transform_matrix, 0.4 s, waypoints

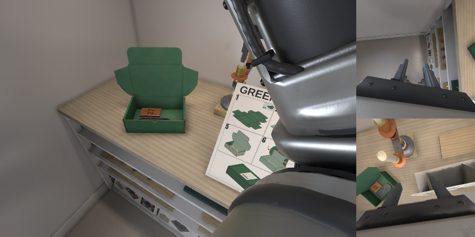R 287 -491 316, 9 -20 -98, -95 -31 -3, 73. L 434 149 225, 38 0 -93, 0 -100 0, 39. Base. Head -40 42. Camera 104 -54 489, 57 -48 -67, -64 -77 0
right matrix: 0.300 -0.949 0.093 0.287 -0.929 -0.313 -0.200 -0.491 0.219 -0.026 -0.975 0.316; gripper: 0.073
left matrix: 0.927 -0.002 0.376 0.434 -0.002 -1.000 -0.002 0.149 0.376 0.001 -0.927 0.225; gripper: 0.039
base: 0.000 0.000 0.000
head: -0.699 0.733

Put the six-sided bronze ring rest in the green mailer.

right matrix: -0.220 -0.974 -0.042 0.180 -0.947 0.224 -0.228 -0.572 0.232 -0.010 -0.973 0.275
left matrix: 0.927 -0.002 0.376 0.434 -0.002 -1.000 -0.001 0.149 0.376 0.000 -0.927 0.225
head: -0.697 0.733
